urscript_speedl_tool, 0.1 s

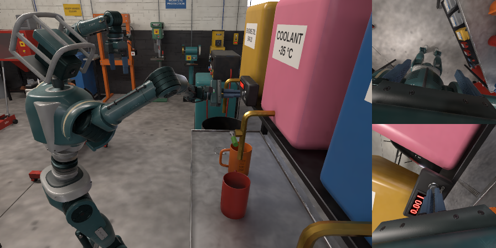R 231 296 965, 100 0 -5, -3 76 -65, 7. L -307 202 1039, 0 100 0, 69 0 -73, 110. Camera 744, 0 42 91, 100 0 0

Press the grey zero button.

speedl(in_tool([0.000, 0.002, -0.119, 0.03, 0.02, 0.00]), a=5) # right
rq_move(158) # right
speedl(in_tool([0.000, 0.000, 0.000, 0.00, 0.00, 0.00]), a=5) # left
rq_move(0) # left
